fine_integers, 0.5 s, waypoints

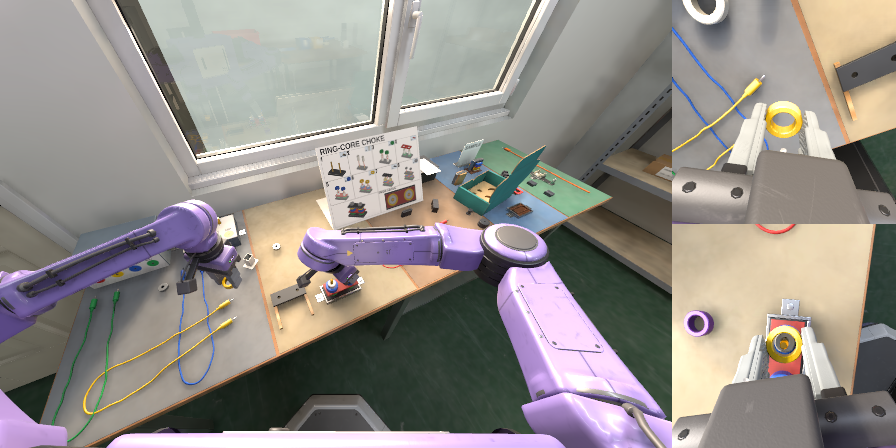R 461 -36 834, 27 -33 -91, -78 -63 0, 35. L 412 271 884, 0 0 -100, -21 -98 0, 35. Base. Head 0 47. Camera 130 0 1393, 68 0 -73, 0 -100 0
46109,-3553,83435,26155,-12429,5794,3472,41204,27149,88358,-31210,3359,-22,3455,0,0,0,8,8208

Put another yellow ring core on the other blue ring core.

46148,-3557,82053,26156,-12427,5801,3,41219,27168,88437,-31210,3358,-23,2455,-2,0,3,29,8203
